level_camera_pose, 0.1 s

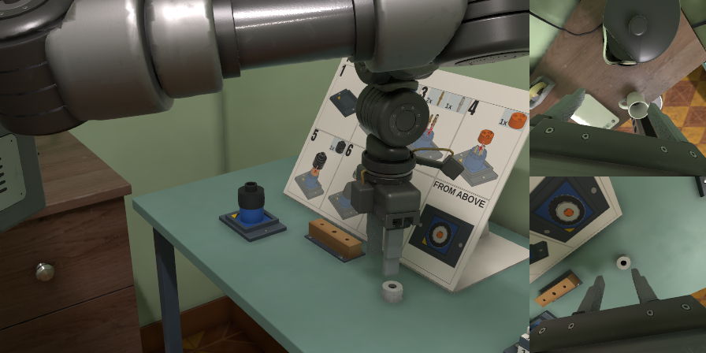R 155 442 757, 0 100 0, 22 0 -98, 48. L -649 225 1139, 0 100 0, 91 0 -42, 110. Base. Camera 502, -1 39 92, 100 2 0
R539611439500600500522500402048 L338556535500600500591500458110 B500500500

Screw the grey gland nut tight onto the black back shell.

R542614436500600500534500406048
